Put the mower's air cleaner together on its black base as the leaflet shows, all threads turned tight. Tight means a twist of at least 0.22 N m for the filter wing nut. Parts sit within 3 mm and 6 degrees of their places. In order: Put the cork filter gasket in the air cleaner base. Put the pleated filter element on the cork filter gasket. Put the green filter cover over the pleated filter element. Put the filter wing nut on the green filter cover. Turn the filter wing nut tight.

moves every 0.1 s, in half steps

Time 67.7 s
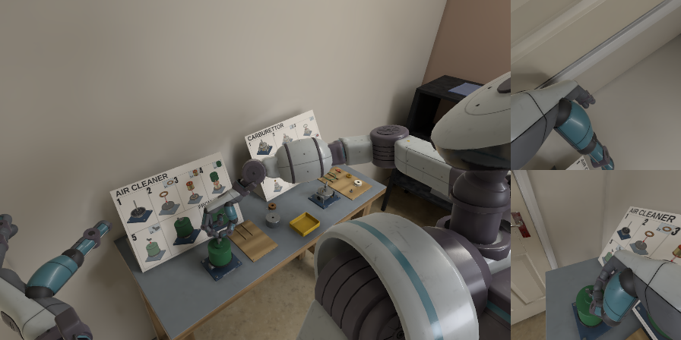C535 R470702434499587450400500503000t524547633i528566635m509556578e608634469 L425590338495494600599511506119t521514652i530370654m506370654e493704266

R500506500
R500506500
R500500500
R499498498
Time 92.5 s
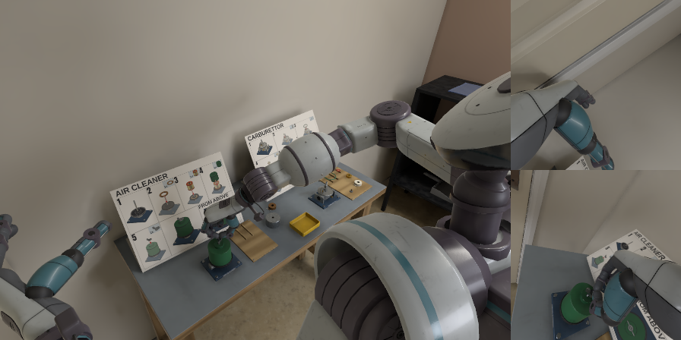C535 R470700434488599504401489499000t524547633i528565635m509556578e605615471 L425590338495494600599511506119t521513652i530370654m506370654e493704266

R504496499
hold
R500500500
hold
R500502500
hold
R500502500
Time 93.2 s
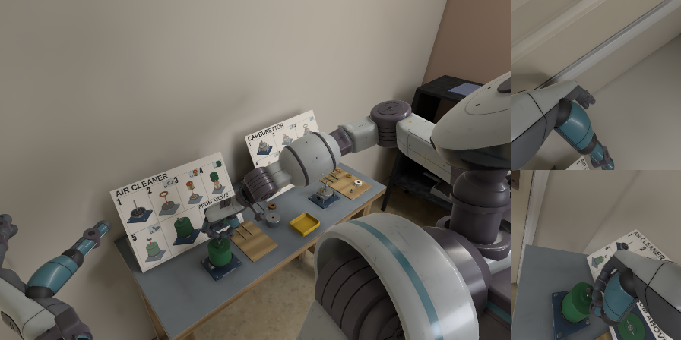C535 R470700434488599504401488499000t524547633i528565635m509556578e606615471 L425590338495494600599511506119t521513652i530370654m506370654e493704266

hold
R500502500
hold
hold
R503488503
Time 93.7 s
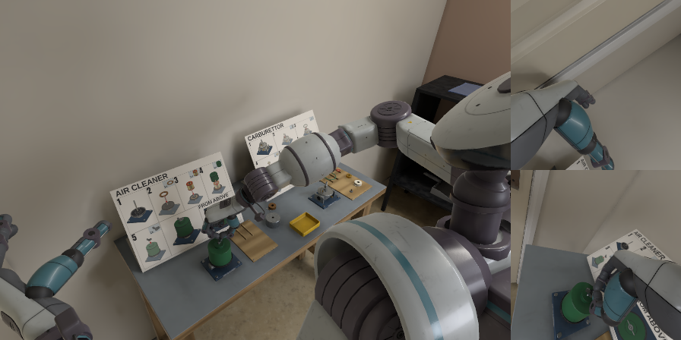C535 R470700434489599504401489499000t524547633i528565635m509556578e606615471 L425590338495494600599511506119t521513652i530370654m506370654e493704266

R511478506500502500500
R533476519498506501500
R555488530497512499500
R573508542497524499500e576520518
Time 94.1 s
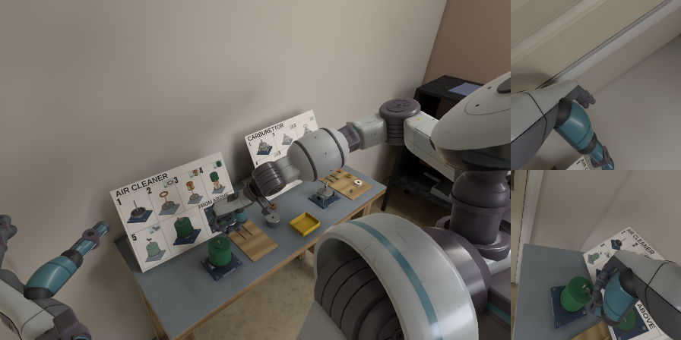C535 R478696438489599503401489505000t524547633i528565635m509556578e613614473 L425590338495494600599511506119t521514652i530370654m506370654e493704266

R578526547496534500500e581540514
R578546547496538500500e581560509
R573554544496540500500e572566502
R565568539496540500500e561572496
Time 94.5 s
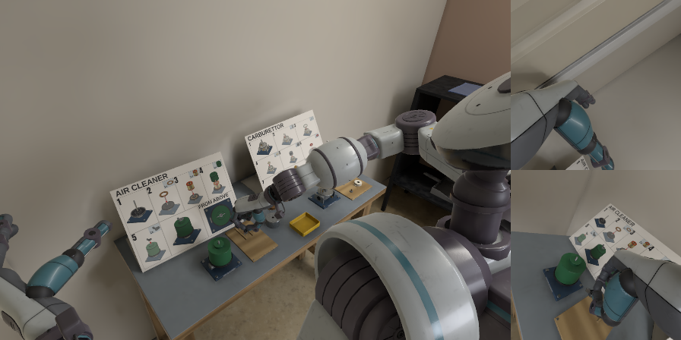C535 R494706447490599503406489532000t524547633i528565635m509556578e629624475 L425590338495494600599511506119t521513652i530370654m506370654e493704266

R556574534497540499500e548574490
R544582526498532501500e534574487
R531580518500522500500
R518564512500512500500
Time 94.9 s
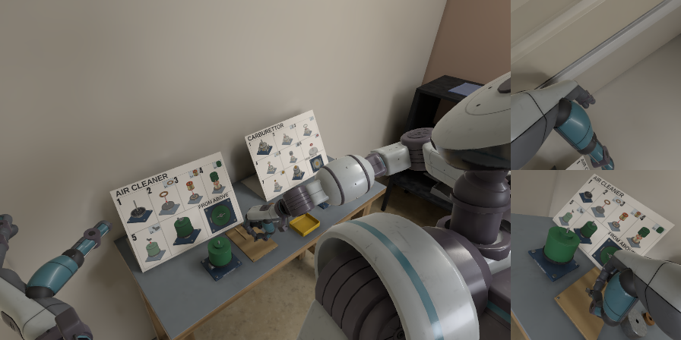C535 R502721452490599503414490550000t524547633i528565635m509556578e637638473 L425590338495494600599511506119t521513652i530370654m506370654e493704266

R507536506
R503518501
R499510498
R499506498
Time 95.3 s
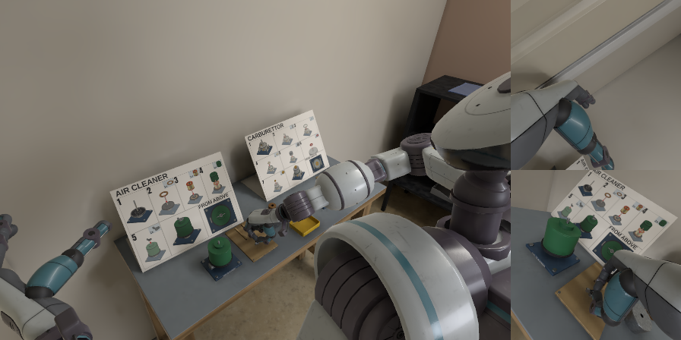C535 R502725453490599503415490551000t524547633i528565635m509556578e638643471 L425590338495494600599511506119t521513652i530370654m506370654e493704266

hold
R500502500
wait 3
R500502500
R500504500
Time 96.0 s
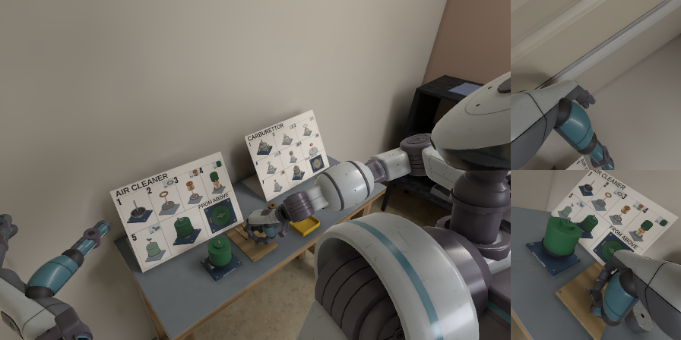C535 R502725453490599503415490551000t524547633i528565635m509556578e638643471 L425590338495494600599511506119t521513652i530370654m506370654e493704266

R500508500
R500508500
R500510500
R500508500
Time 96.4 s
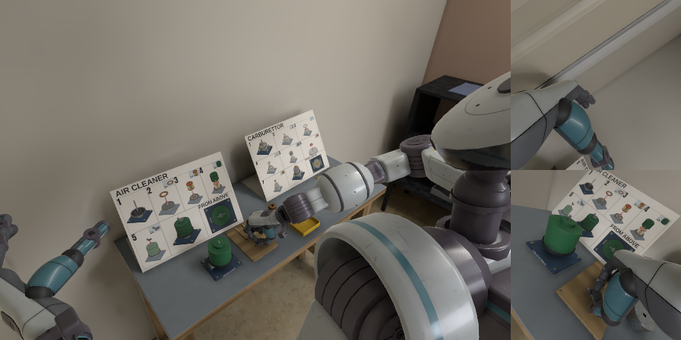C535 R502727453490599503415490551000t524547633i528565635m509556578e638644471 L425590338495494600599511506119t521513652i530370654m506370654e493704266

R500508500
R501508502e496498501
Re496496501
R500504500
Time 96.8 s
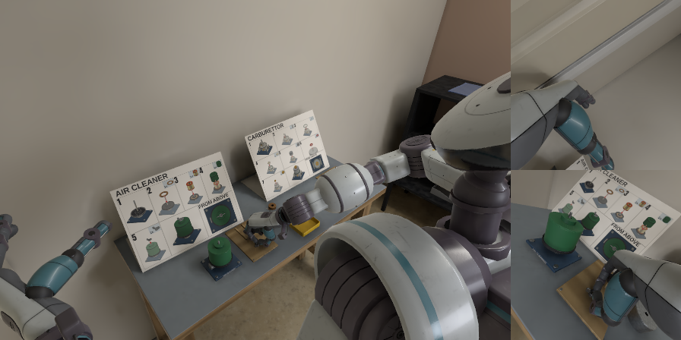C535 R502728453490599503415489551000t524547633i528565635m509556578e637644471 L425590338495494600599511506119t521513652i530370654m506370654e493704266

R500500500t501503499i500497498
Rm500500501
R500500500
Rm500500502
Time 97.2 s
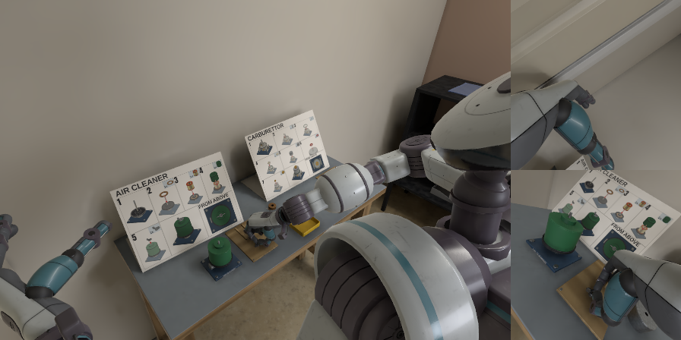C535 R502728453490599503415490551000t524547633i528565635m509556579e637644471 L425590338495494600599511506119t521514652i530370654m506370654e493704266

hold
hold
Rt500501499i500498499
Rt500499500i500499500m500500499
Ri500501500
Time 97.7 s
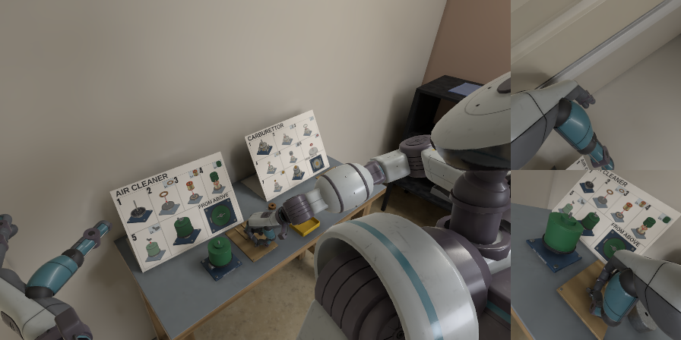C535 R502728453490599503415490551000t524547633i528565635m509556580e637644471 L425590338495494600599511506119t521513652i530370654m506370654e493704266

Rt500499500
Rt500499500i500502500
Rt500498500i500502500
Rt500495500i499506500m500500501
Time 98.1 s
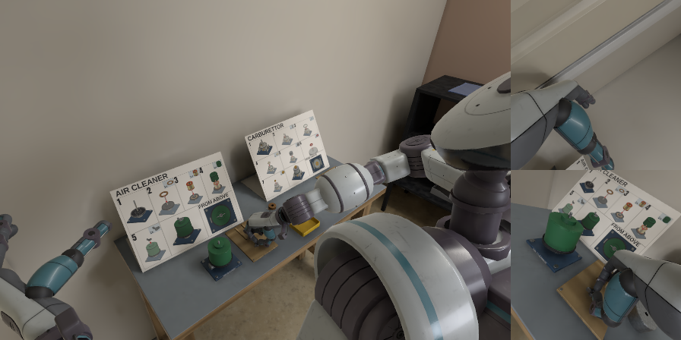C535 R502728453490599503415490551000t524545633i528567635m509556579e637644471 L425590338495494600599511506119t521513652i530370654m506370654e493704266

Rt500492500i498510500m500499506
Rt500488501i498512500m500498509
Rt500487501i498512500m500498509
Rt500488501i498512500m500500507
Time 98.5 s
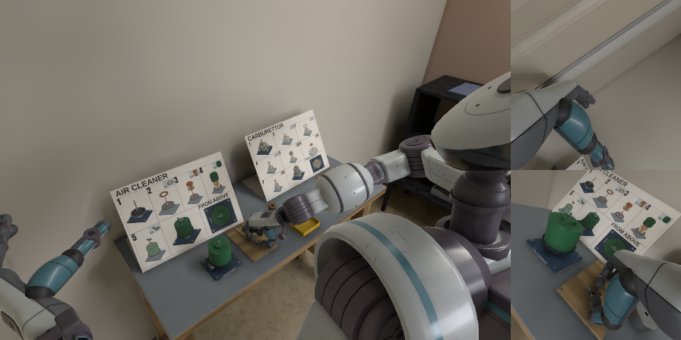C535 R502728453490599503415490551010t524536634i526578635m509554586e637644471 L425590338495494600599511506119t521514652i530370654m506370654e493704266

Rt500490502i499511500m500501505
Rt498490506i498511503
Rt499494504
Rt500497501
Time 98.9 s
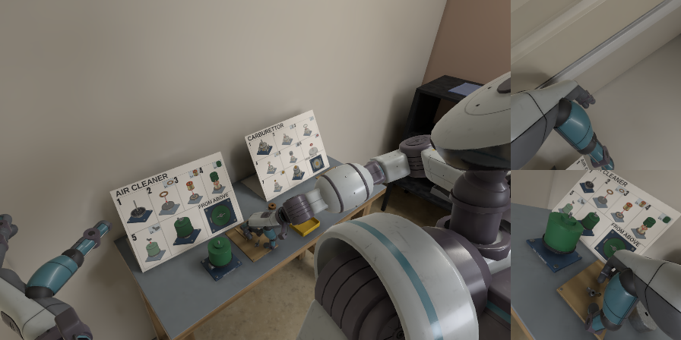C535 R502728453490599503415490551032t523522638i524593638m509555593e637644471 L425590338495494600599511506119t521514652i530370654m506370654e493704266

Rt499500498
Rt501500498
hold
R500498500t501500500
R500496500
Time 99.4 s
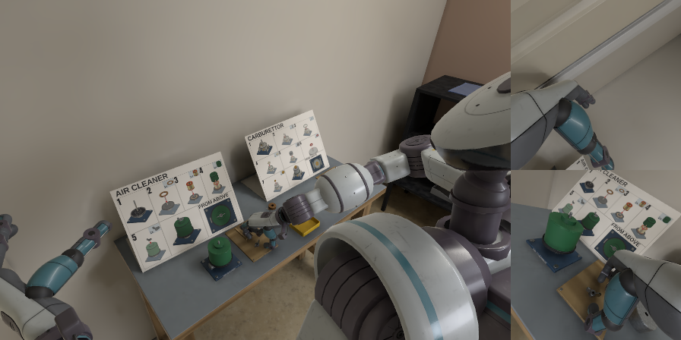C535 R502728453490599503415490551033t524522636i524594638m509555593e637644471 L425590338495494600599511506119t521513652i530370654m506370654e493704266

R500492500
R500490500
R501482502
R502470506
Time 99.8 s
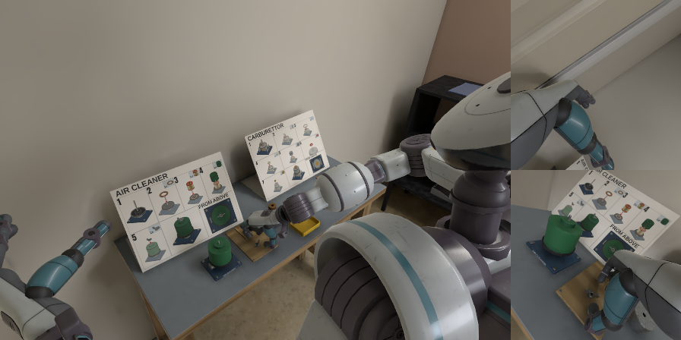C535 R502727453490599503415489551032t524522637i524594638m509555593e638643471 L425590338495494600599511506119t521513652i530370654m506370654e493704266

R504466509494498500500
R504472511486496503500
R508478514477494507500
R510480520468492511500
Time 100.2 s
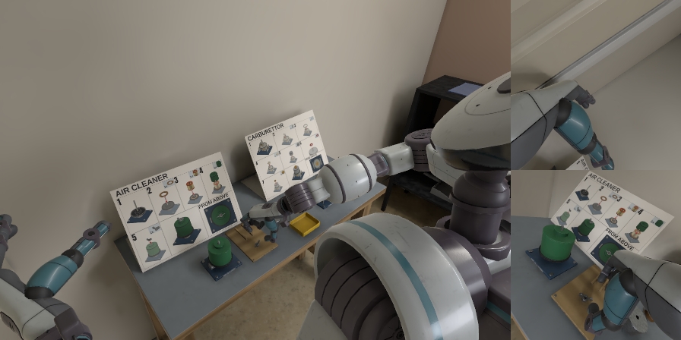C535 R503721454488599495414492550032t524522637i524594638m509555593e642639473 L425590338495494600599511506119t521514652i530370654m506370654e493704266

R510478526462492513500
R511480528461492515500e533454508
R510484526463490515500e521448509
R508482527465492514500e517462506
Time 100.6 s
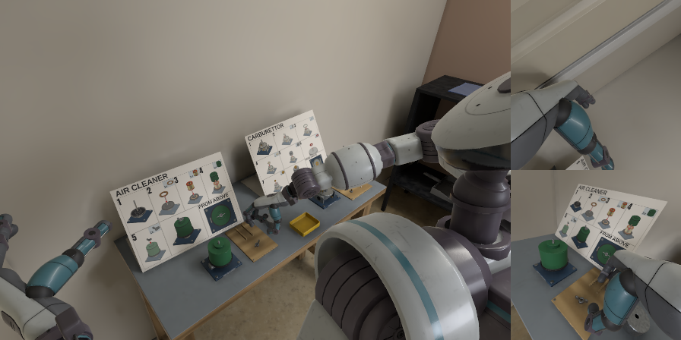C535 R505716458480593469411496546032t524522637i524594638m509555593e648630474 L425590338495494600599511506119t521514652i530370654m506370654e493704266

R508486525468494511500e521502498
R509488524468494511500e530548488
R509486522468492511500e532582479
R508486520474494510500
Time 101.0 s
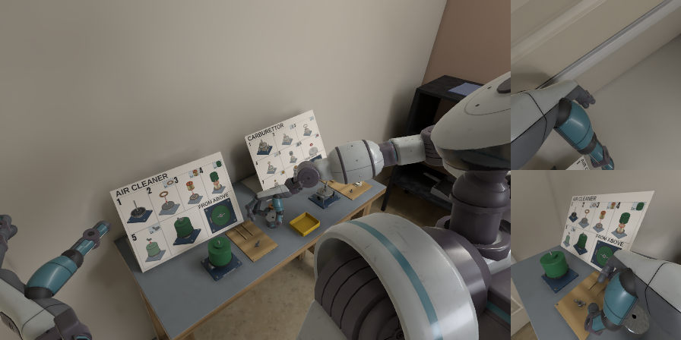C535 R506714462476584451410499543032t524522637i524594638m509555593e653637472 L425590338495494600599511506119t521513652i530370654m506370654e493704266

R505488513483496507500
R502492506491498504500
hold
hold
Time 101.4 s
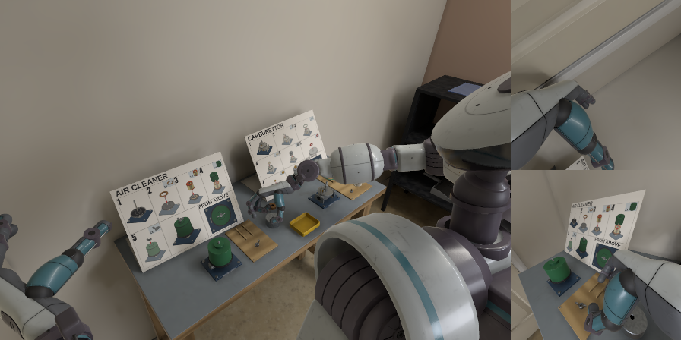C535 R507711464475577441408500540032t524522637i524594638m509555593e655644470 L425590338495494600599511506119t521513652i530370654m506370654e493704266

R500500500
hold
Rt500499501i500501502
Rt501494507i499508509
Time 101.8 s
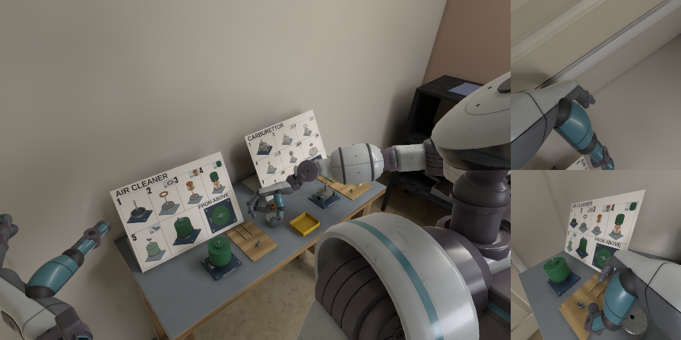C535 R507711464474577441408500540033t524521637i524595640m509555593e655644470 L425590338495494600599511506119t521513652i530370654m506370654e493704266

Rt503482515i498520515
Rt499473515i498527513
Rt499472508i499521506
Rt497483501
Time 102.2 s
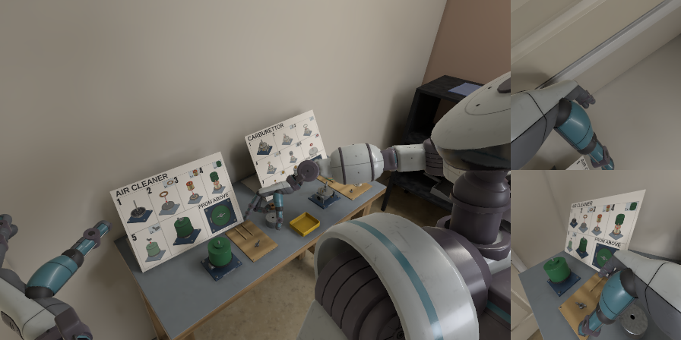C535 R507711463475577441408500540078t524491653i521625654m509555593e655644470 L425590338495494600599511506119t521513652i530370654m506370654e493704266

Rt498493499i501506498
Rt498497499
hold
hold
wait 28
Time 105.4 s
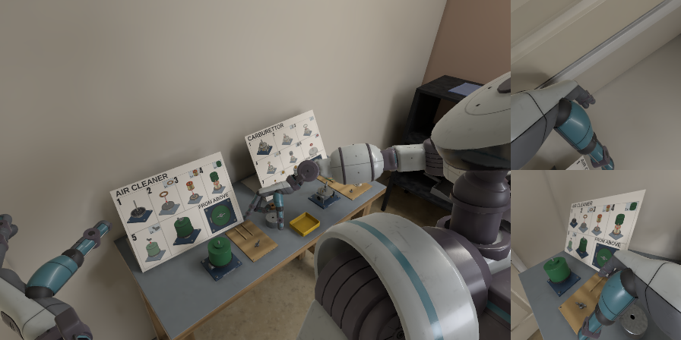C535 R507711464475577441408500540083t522486652i522625654m509555593e655644470 L425590338495494600599511506119t521513652i530370654m506370654e493704266

R501504497500504500500t499508501i499496500
R502508493500506500500t499511501i499492500
R505512490500512500500t500513501i500491500
R504516488500514500500t500511500i500493499
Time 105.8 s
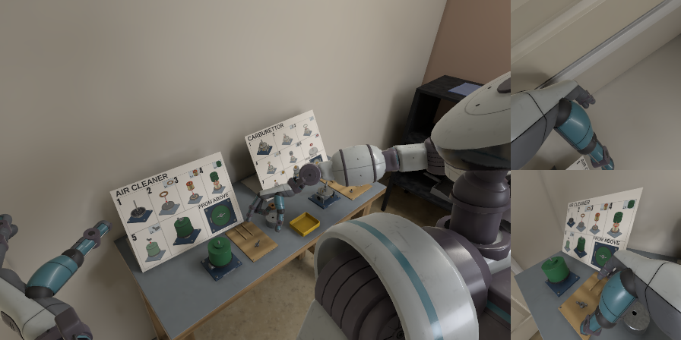C535 R508713462471577443411501546066t521499653i522615655m509555593e656642471 L425590338495494600599511506119t521513652i530370654m506370654e493704266

R505518485501516502500t500511500i500493499
R503516486501516502500t500511500i500492500e502466510
R504512488500514500500t500511500i500490500e499468509
R503508490500510500500t500512500i500489500e498478505
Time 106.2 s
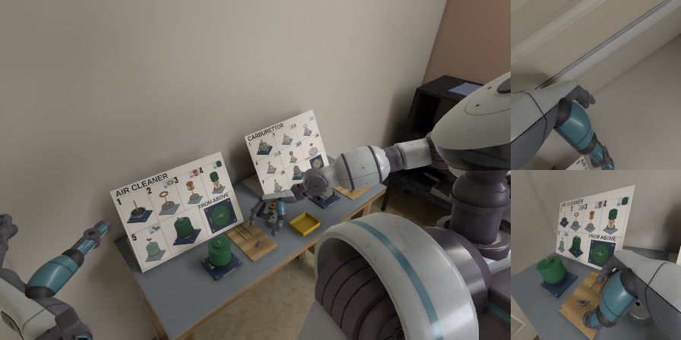C535 R508716460465577446416500554047t521512653i522604655m509555593e657637472 L425590338495494600599511506119t521513652i530370654m506370654e493704266

Rt500510500i500489500
Rt500510500i500489500
R500502500t500509500i500489500
Rt500509500i501489500
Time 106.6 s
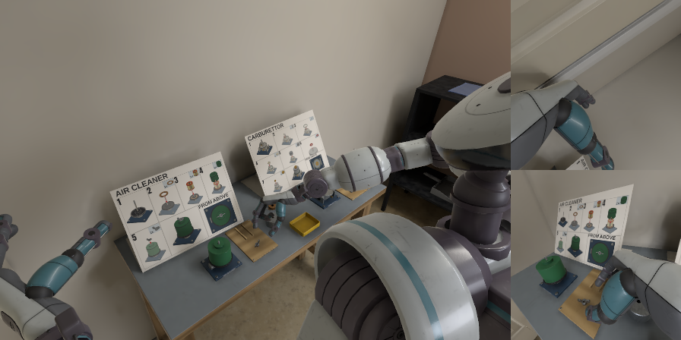C535 R508717459464577447417500556028t521524653i522590655m509555593e657636472 L425590338495494600599511506119t521513652i530370654m506370654e493704266

Rt500509500i501489500
Rt500509500i501489500
Rt500510500i501494500
Rt500502500i500499500
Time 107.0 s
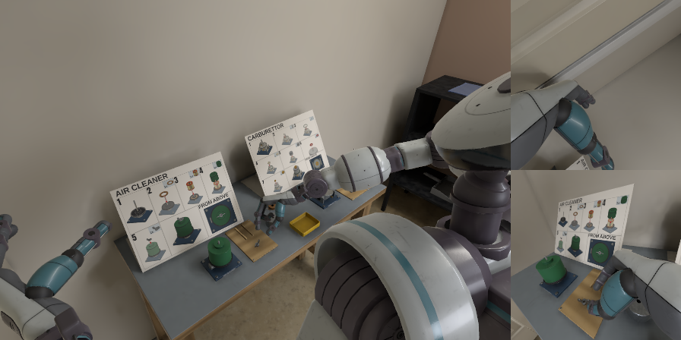C535 R508717459464577447417500555012t521535653i523579655m509555593e657636472 L425590338495494600599511506119t521513652i530370654m506370654e493704266

Rt501503499i501495499m500500499
Rt500501500i500498500m500499500
Rt500504500
Rt500503499i500498499
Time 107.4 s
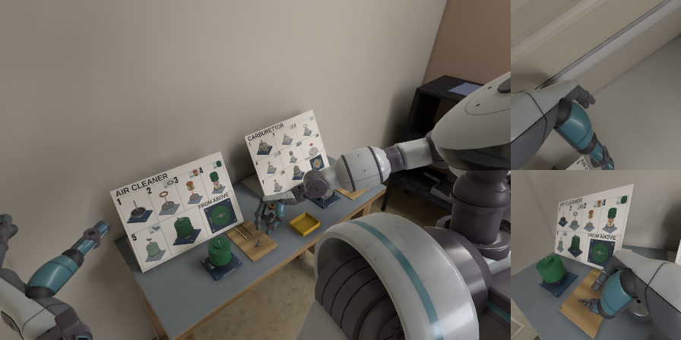C535 R508717459464577447417500555008t521537653i523577655m509554593e657636472 L425590338495494600599511506119t521513652i530370654m506370654e493704266

R499500498t500501500i500501500
R496504495t500501500i500499500
R494508491t500504499i500496499m500500498
R492510490t500499500i500501500m500501500
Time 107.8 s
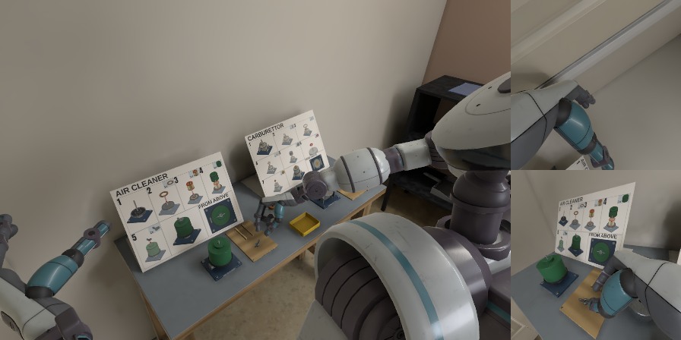C535 R507718458464577447417500555004t522540652i524574654m509554592e657637472 L425590338495494600599511506119t521513652i530370654m506370654e493704266

R492510490t500500501
R492508490m500500501
R494510490i500501501
R494510490
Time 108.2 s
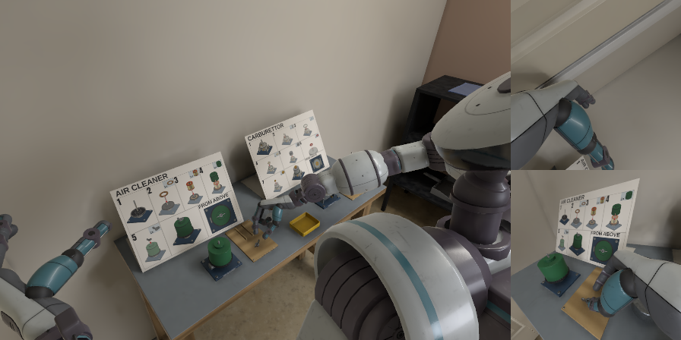C535 R506719456464577447417500555007t522539654i524578655m509554593e655638472 L425590338495494600599511506119t521513652i530370654m506370654e493704266

R494512490
R492512490
R494514491
R496516495
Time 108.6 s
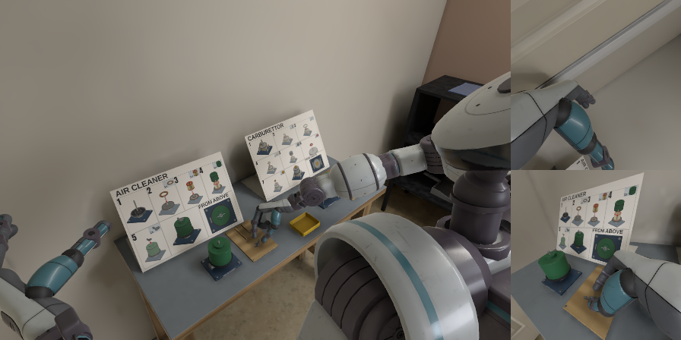C535 R505722454464577447417500555007t522539654i524578655m509554593e654641471 L425590338495494600599511506119t521513652i530370654m506370654e493704266

R499516498
R500518500e494504500
R500516500
R498510501
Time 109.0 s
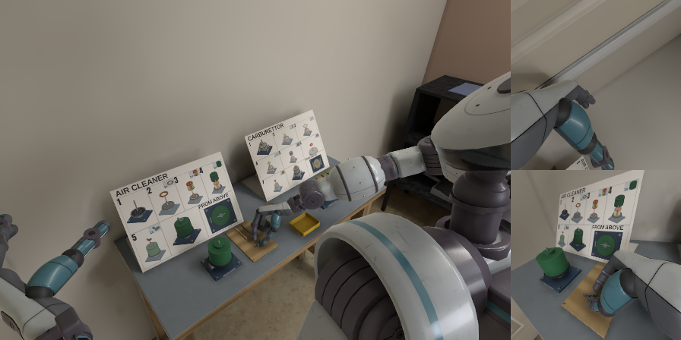C535 R504725454464577447417500555007t522539654i524578655m509554593e653642471 L425590338495494600599511506119t521513652i530370654m506370654e493704266

hold
hold
R502500499t500505500i500496500
Rt500507500i501494500
Ri501493500
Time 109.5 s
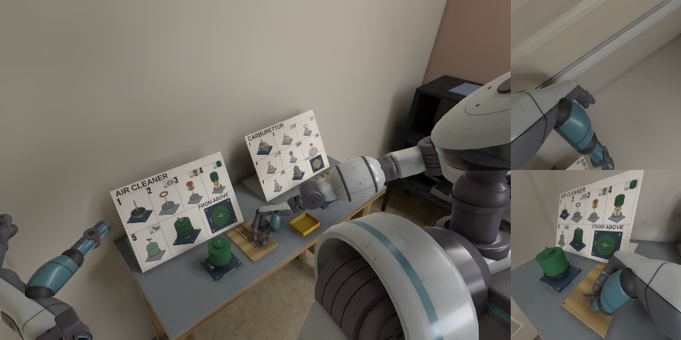C535 R505725454464577447417500555002t522542654i524575655m509554593e652642471 L425590338495494600599511506119t521513652i530370654m506370654e493704266

Rt500506500i501493500
Rt500506500i501494500
Rt500506499i501494499
Rt500504498
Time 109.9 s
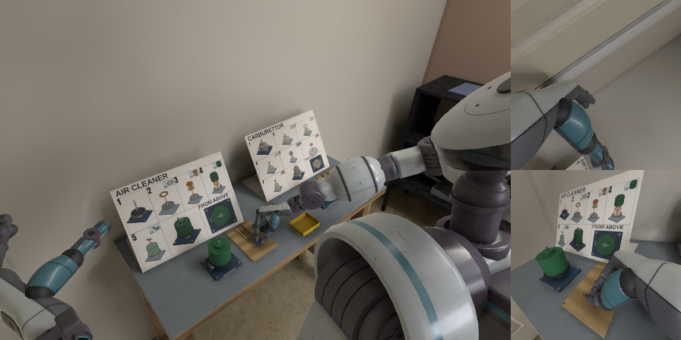C535 R504725454464577447417500555000t522548654i525569656m509554593e652642471 L425590338495494600599511506119t521513652i530370654m506370654e493704266

Rt500508497i501491497m500500497
Rt501512495i502487495m500499496
Rt501512496
Rm500500496
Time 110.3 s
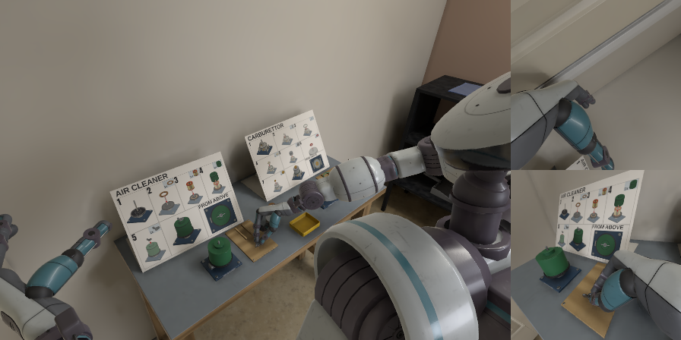C535 R504725454464577447417500555000t521549653i525567655m509554590e652642471 L425590338495494600599511506119t521513652i530370654m506370654e493704266

Rm500500496
R498490501t502512496m500500496
R496478500m500500496
R485456500499492498500
